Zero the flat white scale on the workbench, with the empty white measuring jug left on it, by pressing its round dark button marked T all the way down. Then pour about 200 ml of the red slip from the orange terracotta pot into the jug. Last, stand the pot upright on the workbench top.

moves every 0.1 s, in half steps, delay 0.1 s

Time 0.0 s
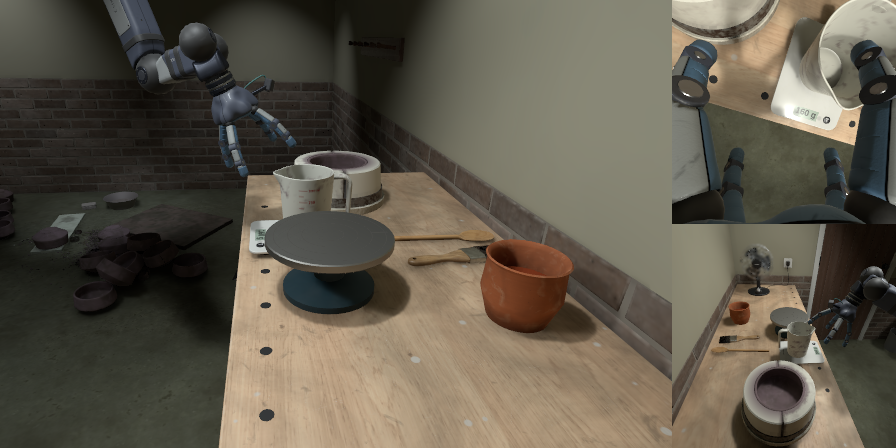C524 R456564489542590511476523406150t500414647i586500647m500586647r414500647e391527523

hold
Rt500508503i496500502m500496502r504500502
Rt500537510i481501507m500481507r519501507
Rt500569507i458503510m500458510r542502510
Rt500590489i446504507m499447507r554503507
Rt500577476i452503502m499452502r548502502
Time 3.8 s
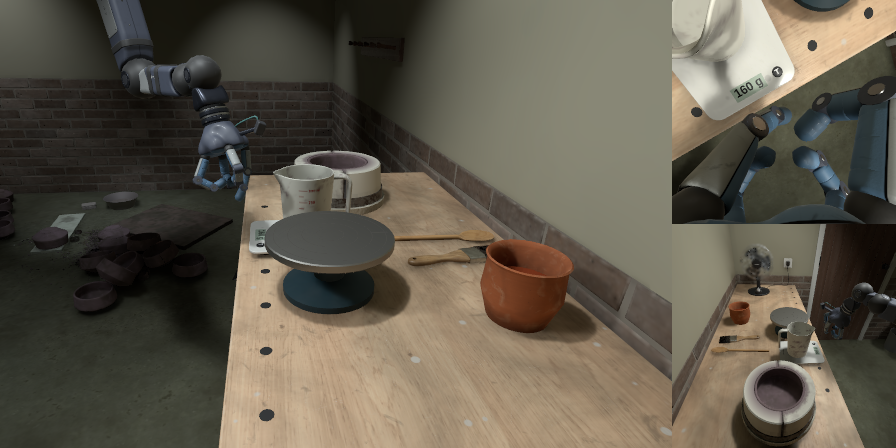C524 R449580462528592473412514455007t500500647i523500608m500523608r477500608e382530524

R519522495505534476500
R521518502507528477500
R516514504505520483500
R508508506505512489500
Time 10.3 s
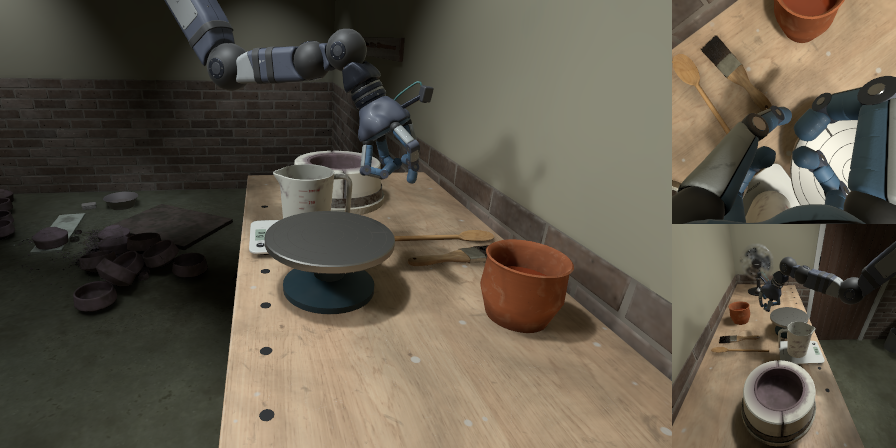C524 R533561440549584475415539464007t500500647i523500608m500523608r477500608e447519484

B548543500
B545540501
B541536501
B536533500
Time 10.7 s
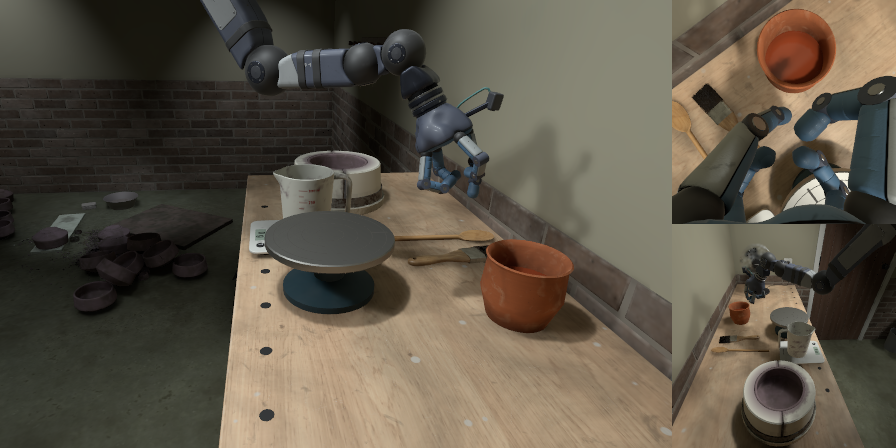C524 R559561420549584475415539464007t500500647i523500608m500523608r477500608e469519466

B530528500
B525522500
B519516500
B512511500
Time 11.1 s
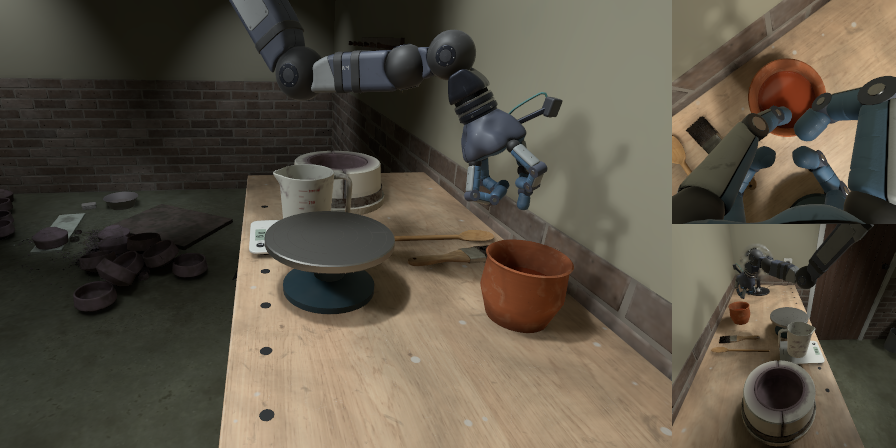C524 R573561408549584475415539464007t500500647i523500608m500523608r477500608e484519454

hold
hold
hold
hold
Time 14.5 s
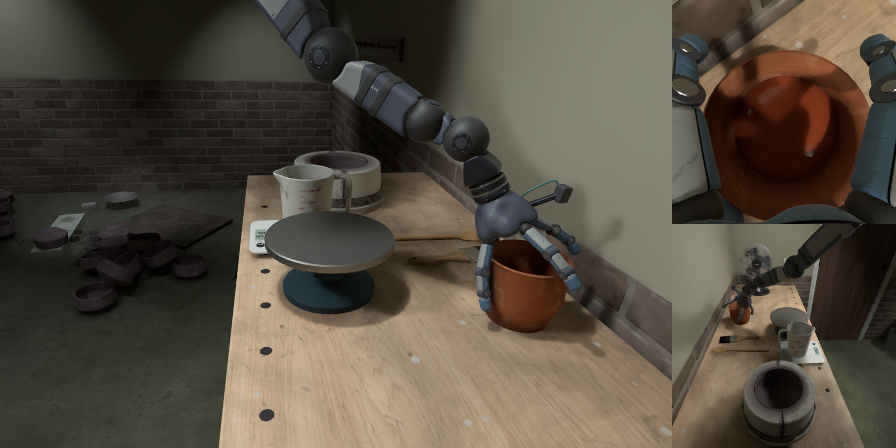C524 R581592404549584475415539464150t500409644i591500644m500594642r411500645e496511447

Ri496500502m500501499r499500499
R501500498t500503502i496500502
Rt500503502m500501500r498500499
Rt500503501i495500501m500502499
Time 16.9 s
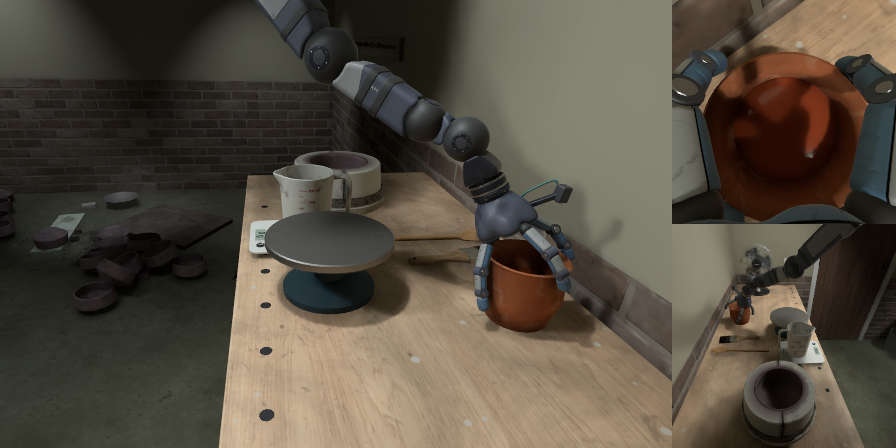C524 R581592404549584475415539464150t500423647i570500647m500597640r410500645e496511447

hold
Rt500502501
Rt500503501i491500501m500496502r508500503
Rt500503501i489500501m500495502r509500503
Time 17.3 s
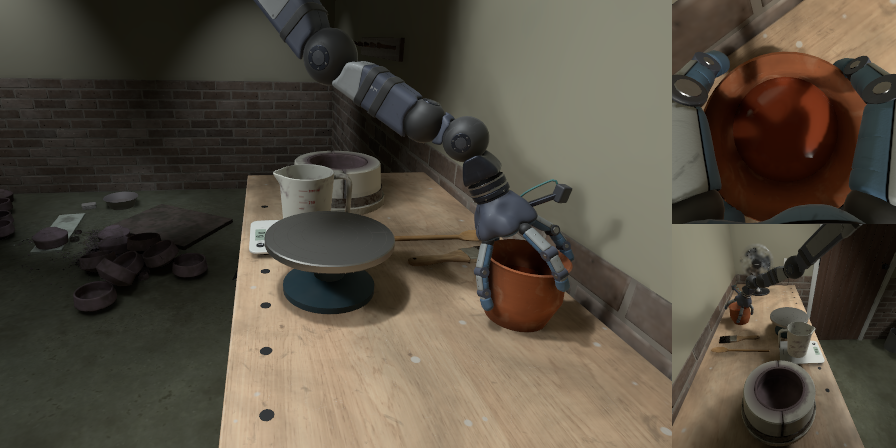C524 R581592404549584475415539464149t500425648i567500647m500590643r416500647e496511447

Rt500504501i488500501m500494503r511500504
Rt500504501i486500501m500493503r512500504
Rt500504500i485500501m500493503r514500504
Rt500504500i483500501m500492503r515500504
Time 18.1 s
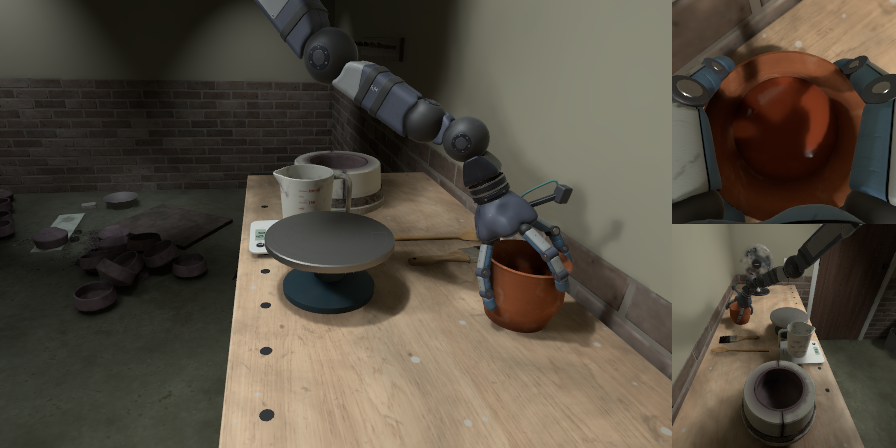C524 R581592404549584475415539464138t500431649i566500647m500585645r418499647e496511447

Rt500508501i476501500m499486504r522501505
Ri474500500m499484504r523501505
Rt500509501i473500499m499483504r525502505
Rt500510501i471500499m499481505r526502505
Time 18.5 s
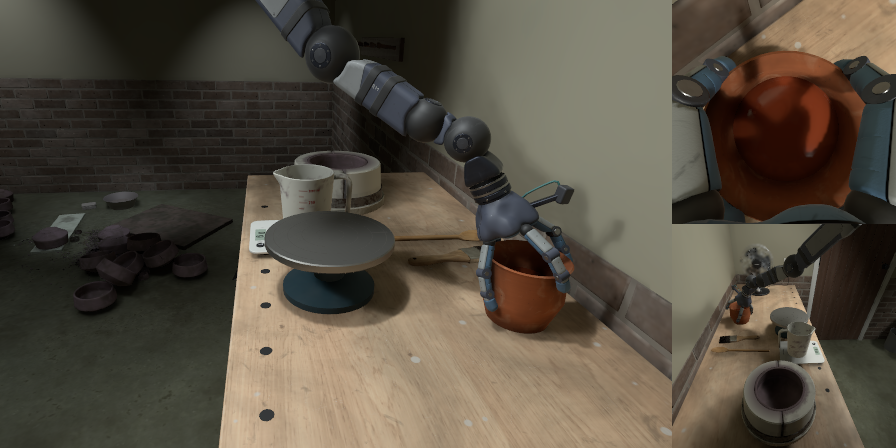C524 R581592404548584475415539464137t500432649i566500647m500585645r418499647e497511446

Rt500512501i470500499m499480505r528502505
R500498504t500513501i469500498m499478505r529502505
R500494504t500513501i467500498m499477505r531502505
R500482504t500514501i466500498m499475505r532502505
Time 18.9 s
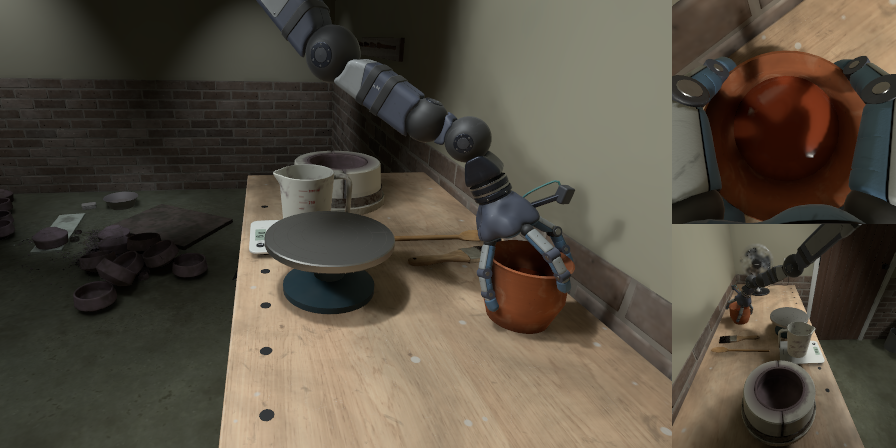C524 R581592404549584475415539464136t500432649i565500647m501584645r419499648e497510446

R504464502t500515501i465500497m499473505r534502505
R507444499t500516501i464499497m499472506r536502505
R507420503498502499500t500517501i462499497m499470506r538503505
R504412510500504500500t500518501i461499496m499469506r539503505
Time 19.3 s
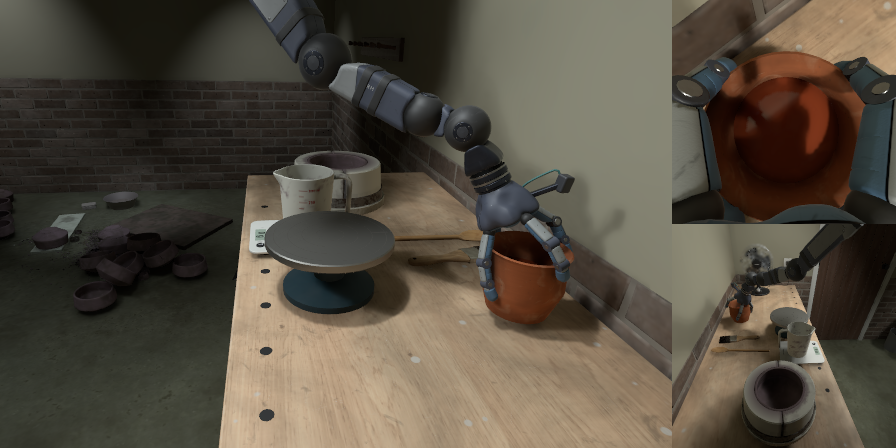C524 R581586405549584475415539464135t500433649i564501646m500584645r419499648e493514449

R508414512500506500500t500519500i460499495m499467505r541503504
R509416510500506500500t500520500i459499495m499465505r542503504
R508416512500508500500t500521500i457499494m499463505r544503503
R508418512500510500500t500521500i456499494m499462505r545503503
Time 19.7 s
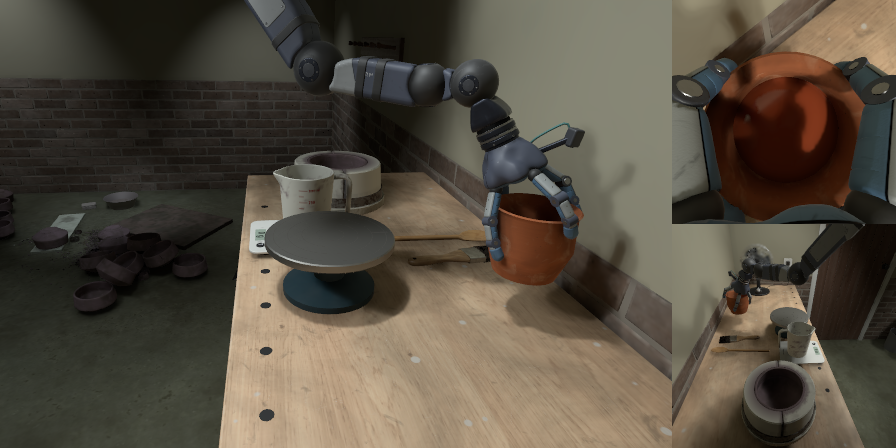C524 R581571407548584474414538467134t500433649i564501646m500584645r419500648e491517452

R510420513500510500500t500522500i455499493m499460505r547503503
R510420513498510499500t500523500i454499493m499459505
R510426513498510499500t500524500i453499492m498458504r549504502
R510436513499508502500
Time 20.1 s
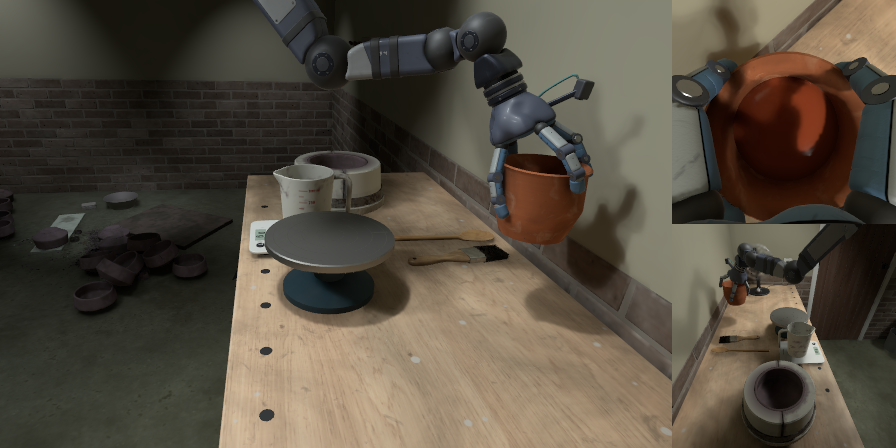C524 R582553410546584470412539474134t500434649i564501646m501584645r420500648e497513457

R508452508499506502500
R507470505499504502500
R502486501
hold
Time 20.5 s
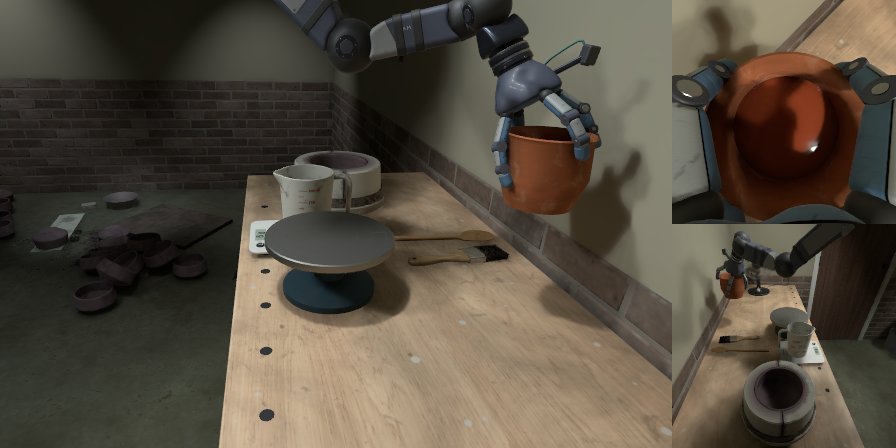C524 R583544412545583468411539478134t500434649i563501646m501584645r420500648e505507460

hold
Rt500525500i452498492r549505502
hold
hold
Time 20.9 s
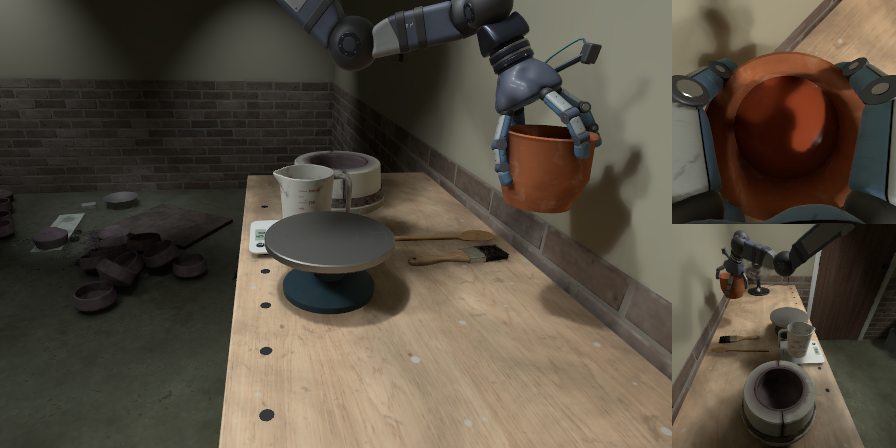C524 R583543412544584468411539478134t500434649i563501646m501584645r420499648e506506460

R505494498r549506502
R505494498501500503500
hold
Rm497458505r547508502
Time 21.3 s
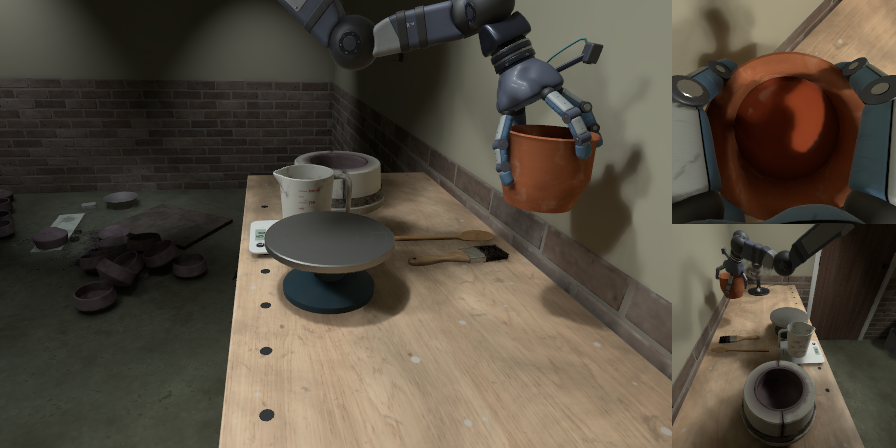C524 R583543412544584468410539478134t500434649i563501646m501584645r420499648e507505460

R503496499
hold
R503494499500500500500 B498497500
Rr546510502 B494490500
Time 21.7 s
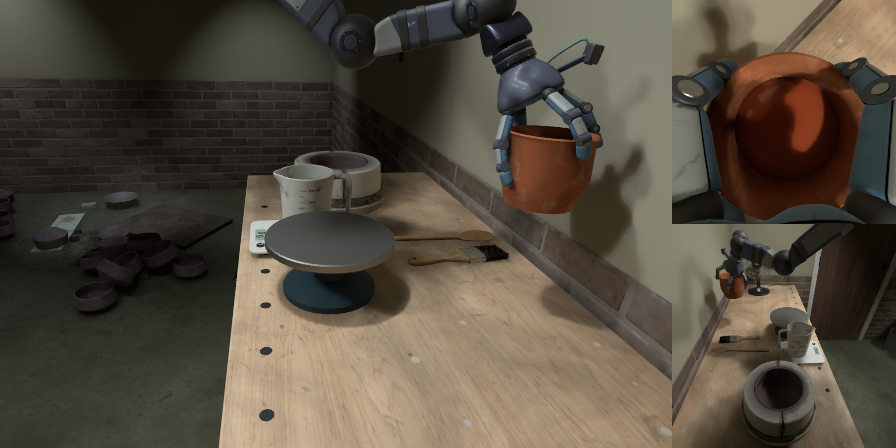C524 R584543412544584468410538478134t500434649i563501646m501584645r422499648e507505460

B489483500
B485475500
B481468500
B477462499
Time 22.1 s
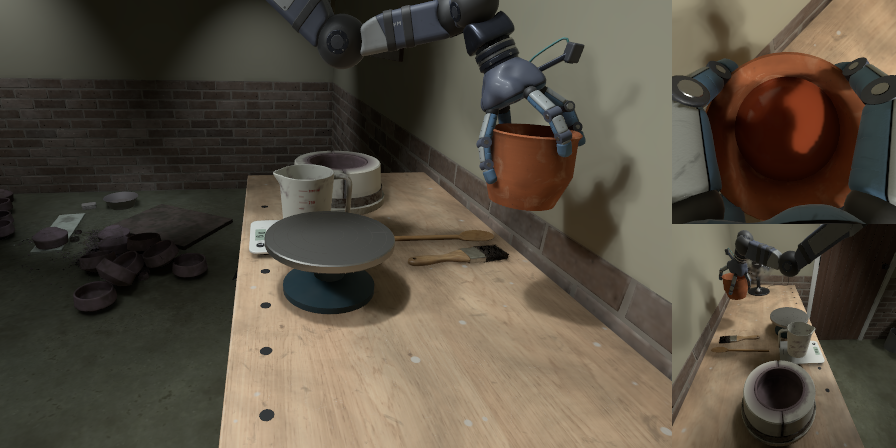C524 R576543415544584468410538478134t500434649i563501646m501585645r422499648e499505463

Rm496458505r546511502 B473457499
B470452500
B468447500
Rr546512502 B467445500
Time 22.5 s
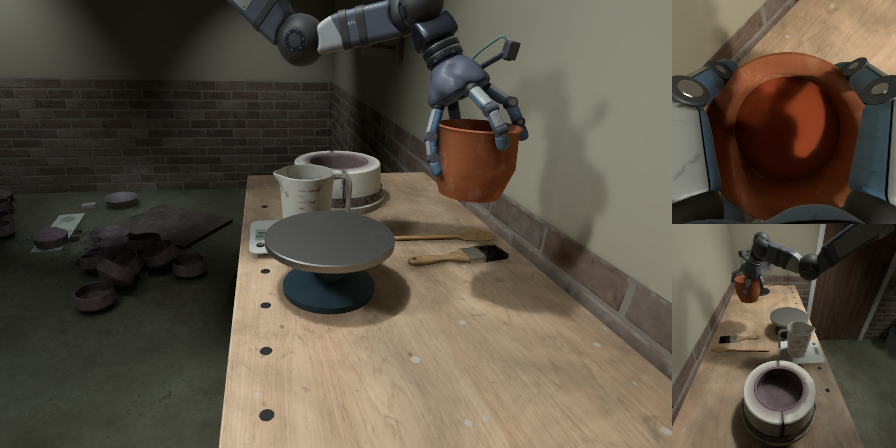C524 R559543422544584468410538478134t500434649i563501646m501585645r421499648e479505471

B465443499
B464442499
B465442500
Rt501525500m495458505r545513502 B466443500
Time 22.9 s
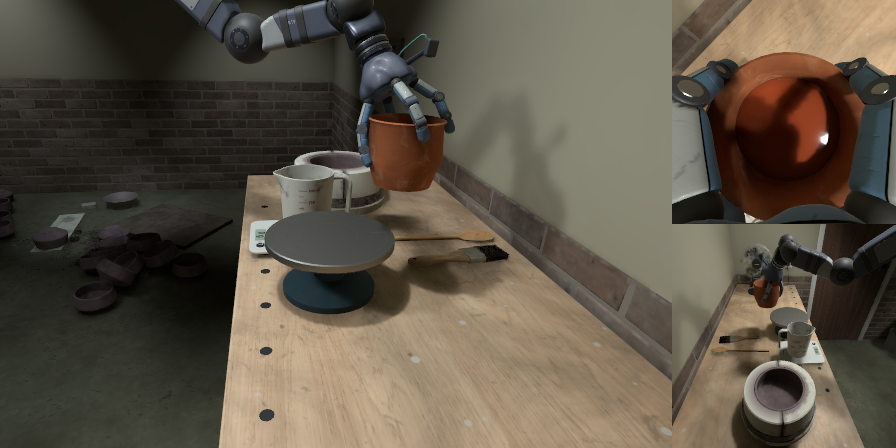C524 R528543434544584468410538478134t500434649i563501646m501585645r421499648e451505482

B467446499
B468449499
B471453500
B474458500
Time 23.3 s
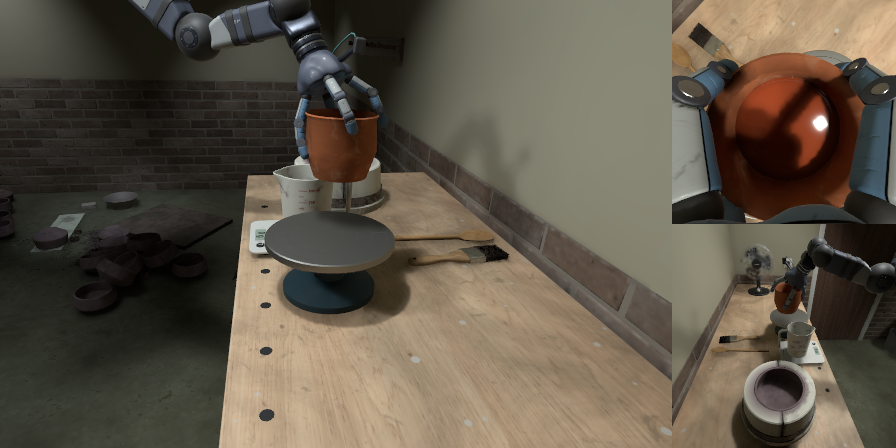C524 R504543444544584468410538478134t500434649i563501646m501585645r421500648e425505493

B478463500
Ri452497492r545514501 B482470500
B486477500
B490484500
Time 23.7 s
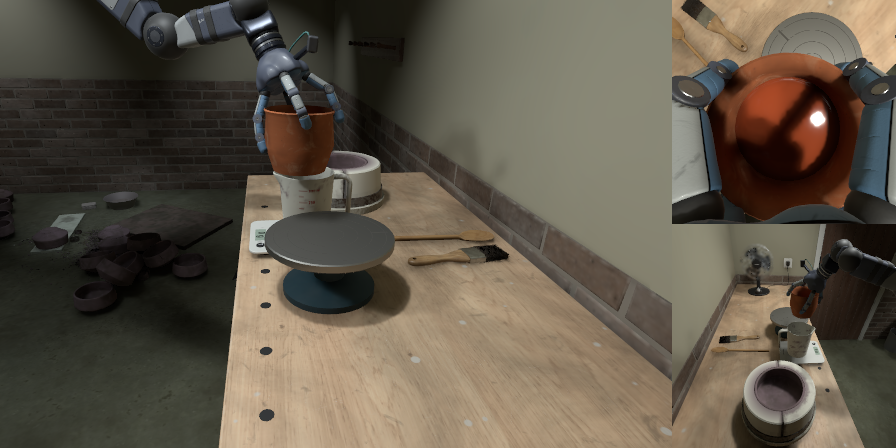C524 R483543453544584468410538478134t500435649i563501646m501585644r421500648e407505501

B495492500
hold
hold
Rt501524500i452498492m493457505
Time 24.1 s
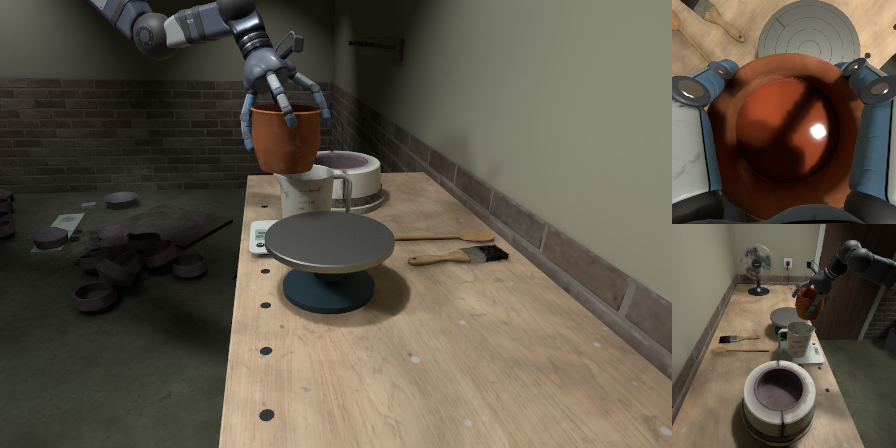C524 R479543455544584468410538478134t500435649i563501646m502585644r421501648e402506503

hold
hold
R501492498499498502500
R503492499497494503500
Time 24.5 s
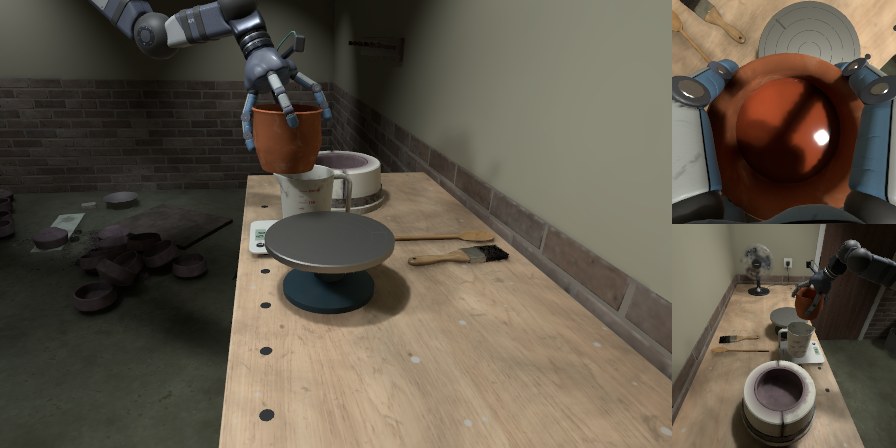C524 R479543455544584468410538478134t500435649i563501646m501585644r421501648e402505503

R506492496496490505500
R509494495493486506500t501523500m492457505r544514502
R510492491491482507500
R509494493491482507500
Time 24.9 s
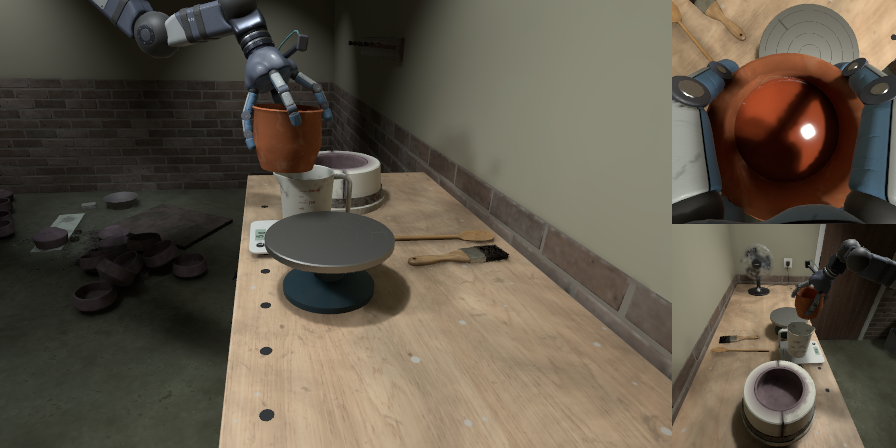C524 R480543454544584468411535470135t500434649i563501646m501585644r421501648e402505502

R509494493489482506500
R509494493489482506500
R511496494489482506500
R513496495488482504500
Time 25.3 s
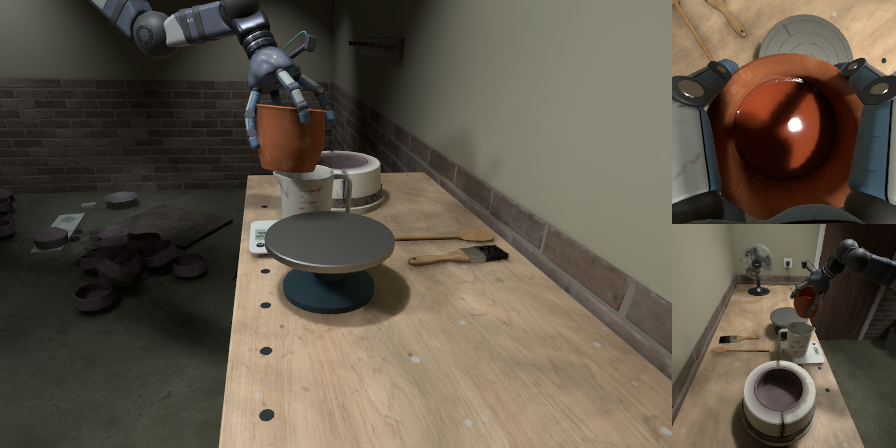C524 R481543453544584467415528456135t500434649i563501646m501585644r421501648e402505501

R510500496488482504500
R509500495487482505500
R510500496487482505500
R512502498486482503500
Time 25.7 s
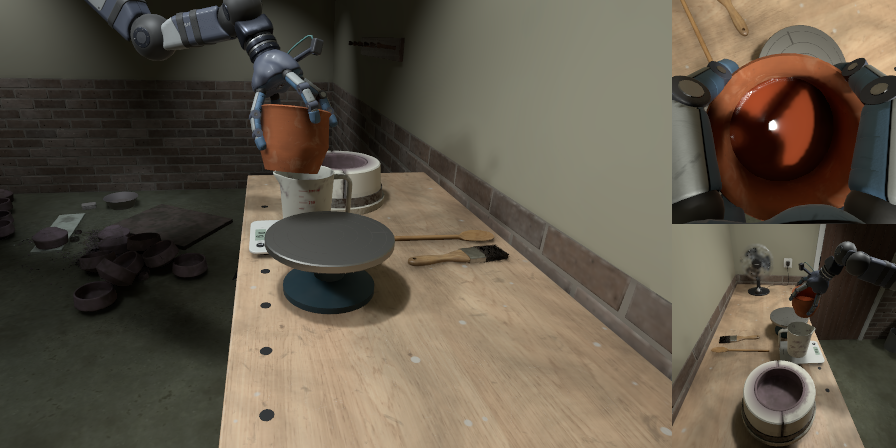C524 R483544452546582466421520442135t500434649i563501646m501585644r421501648e401506501

R510504497486482503500t501523500i453500492m492457505r544514502
R510502497486482503500
R512502498484484502500
R512504498484484502500
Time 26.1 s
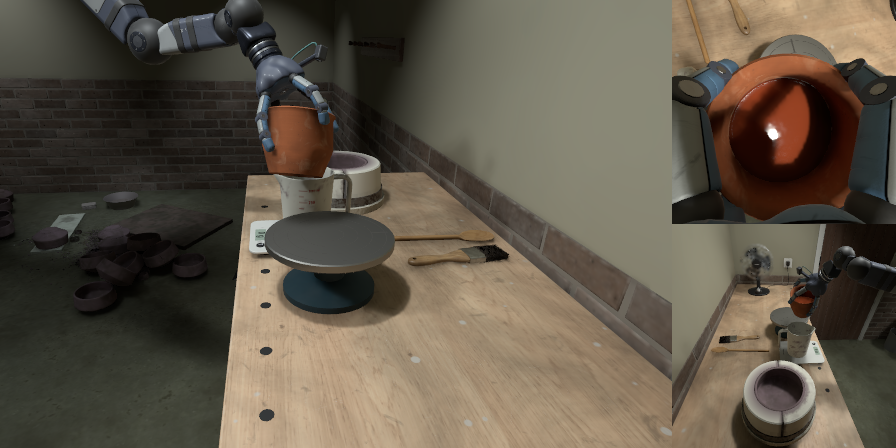C524 R486545451549579464430511430135t500434649i562501646m501585644r420501648e399509501

R511504500484484502500t501523500r544514502
R509504499483484500500t501523500m492457505
R508506501483484500500t501522500
R508504501483486500500t501522500r544514502
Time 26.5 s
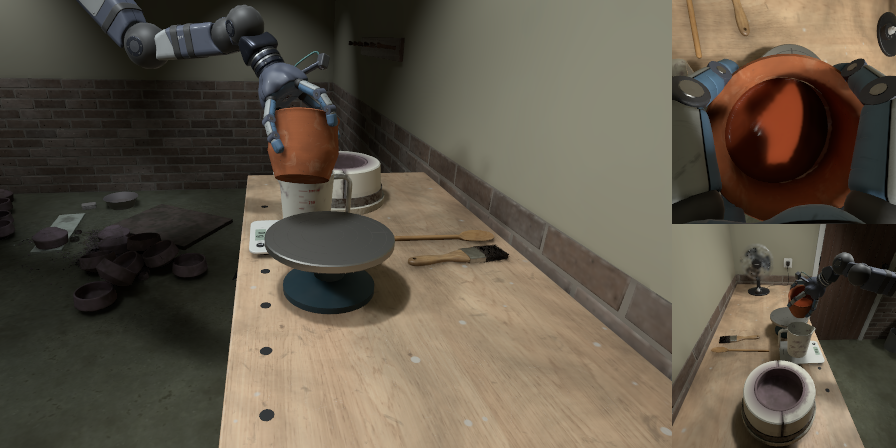C524 R488548451553575461439502421134t500434649i562501647m500585645r420501648e396511501

R510502502481488499500
R509504506480486501500
R507502503481488499500
R506502502482490497500
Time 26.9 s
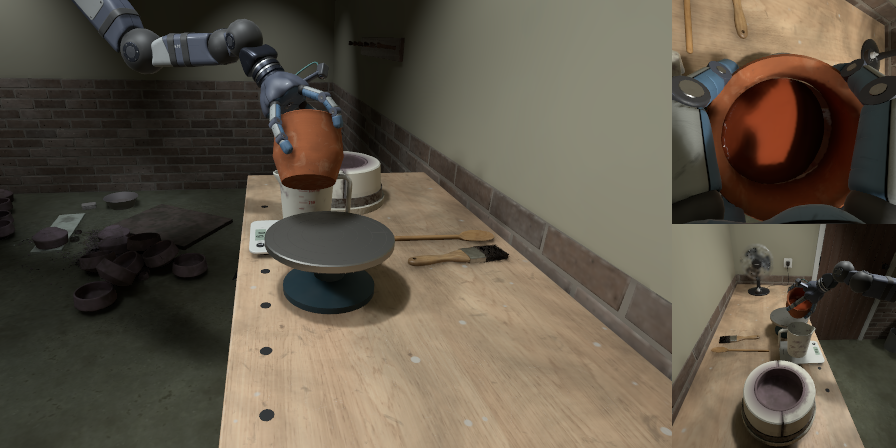C524 R490550452558569457448491415134t500434649i562501647m500585645r420501648e393514503

R505500504484490498500
R503498503486492498500
R504496502487494499500
R504496502489496500500
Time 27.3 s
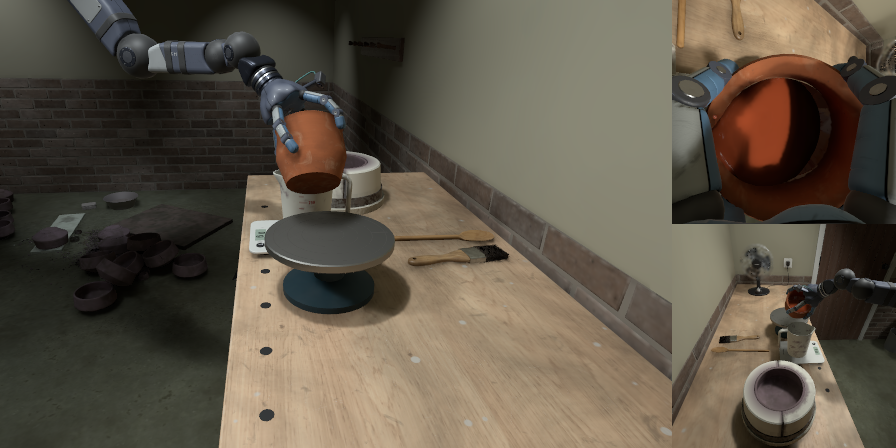C524 R490551452563563454454482413134t500434649i562501647m500585645r420501648e390516504

R504496502489496500500
R503496503492496499500
R503496503492496499500
R502496501490496498500
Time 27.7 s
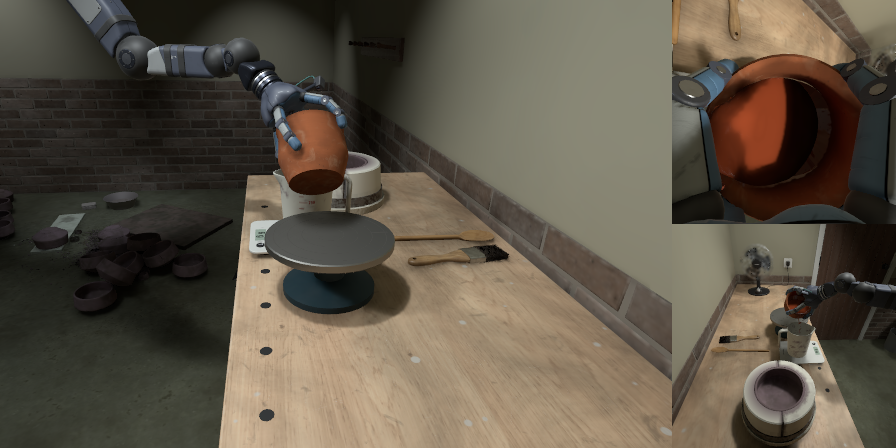C524 R491551453564560452457477413134t500434649i562501647m500585645r420501648e389517505

R504496502490496498500t501522500i454501492m492456505r543514502
R504496502490496498500
R503494503490496498500
R501496503490496498500
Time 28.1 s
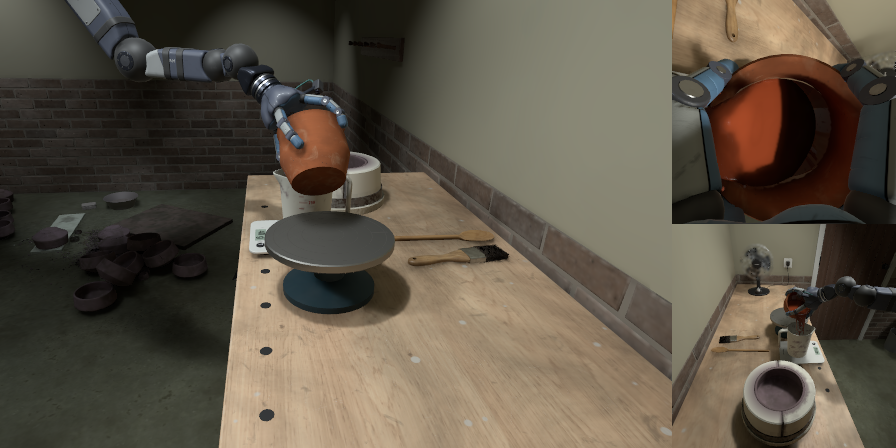C524 R492552453567555451459472413134t500434649i562501647m500585645r420501647e388518506

R501496503490498498500
R501496503490498498500
R503494503492496499500
R501494503494498500500
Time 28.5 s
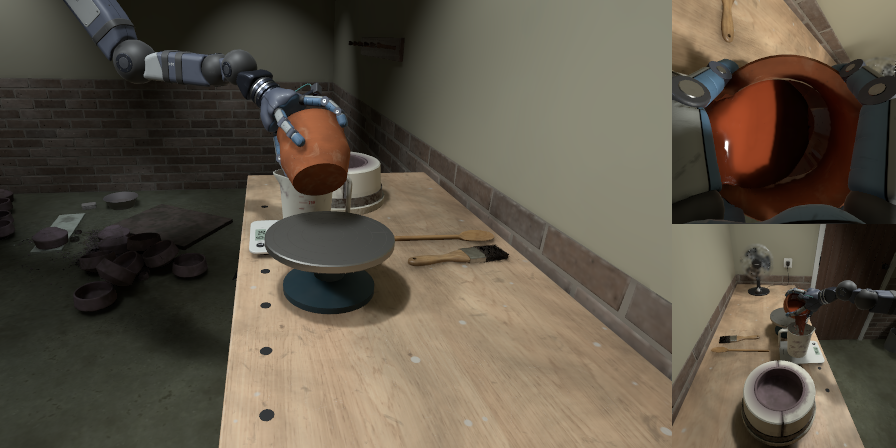C524 R492552454569551449460467414134t500434649i561501647m499585645r419501647e387519507

R502494501494498500500
hold
hold
hold
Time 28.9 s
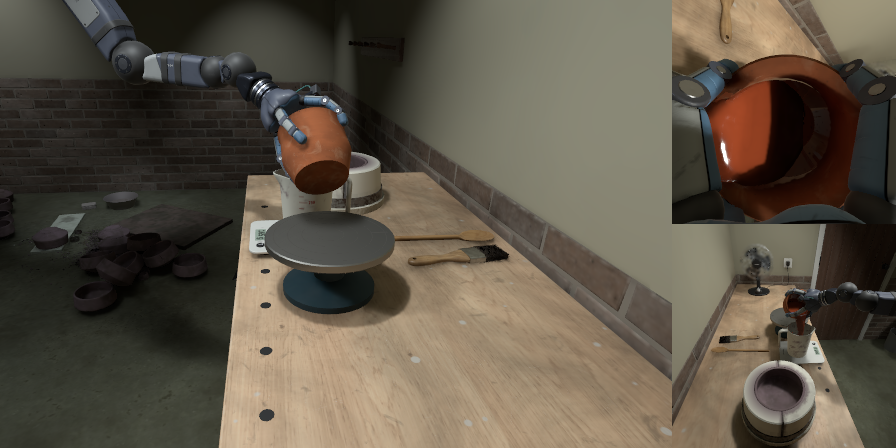C524 R492552454570549449462465414134t500434649i561501647m499585645r419501647e386520507

Rt501521500i455502492
hold
hold
hold
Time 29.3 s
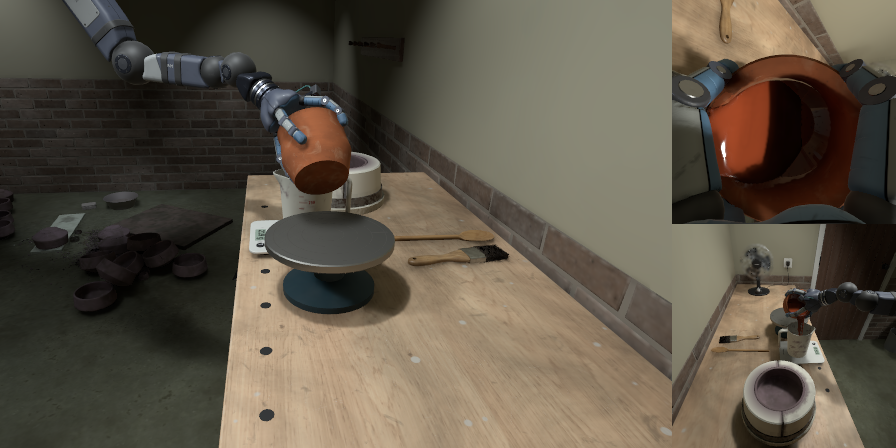C524 R492552454570549449462465414134t500434649i561501647m499585645r419501647e386520507

R501496498502502501500
R499494497507504503500
R499490493516508504500
R497486490522512505500i456503493
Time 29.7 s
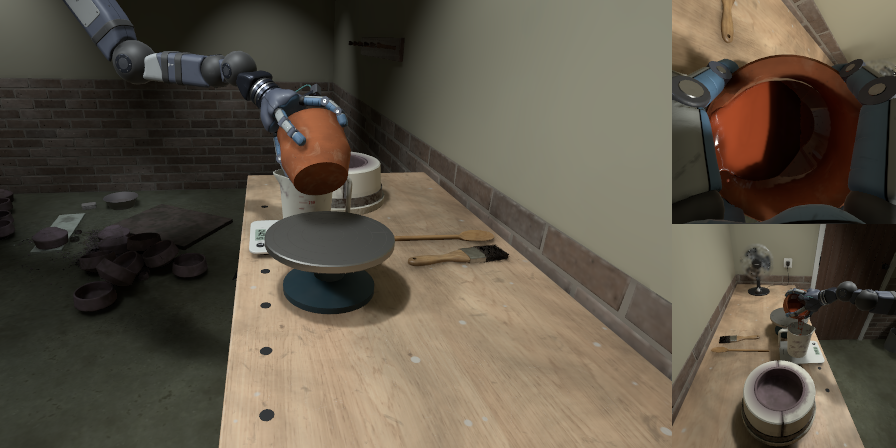C524 R492552454569552449461467414134t500434649i561501647m499585645r419501647e387519507

R496482490526514506500
R493482491530516506500
R490480492531520504500
R490480494529522503500
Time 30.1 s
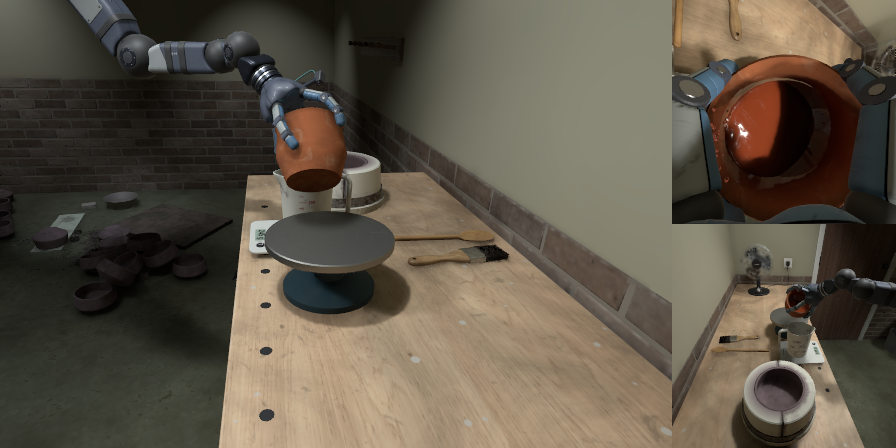C524 R490550452562564454453484413134t500434649i561501647m499585645r419501647e391516504

R489482495527522502500
R487480495527524502500
R484480496526526500500
R486478498524526499500
